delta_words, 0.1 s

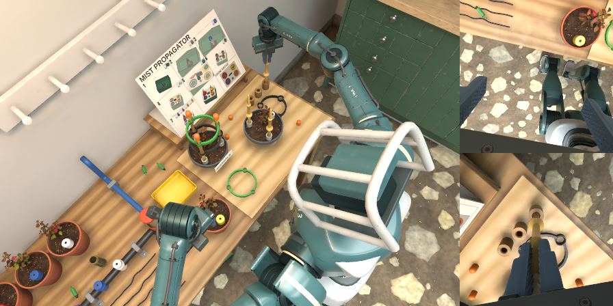R 77 1059 930, 0 100 0, 96 0 27, 8. L -143 835 163, 0 100 0, 64 0 77, 110. Base. Camera 1258, -6 90 43, 100 7 0

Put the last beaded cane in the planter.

R up 19 close 8 L right 0
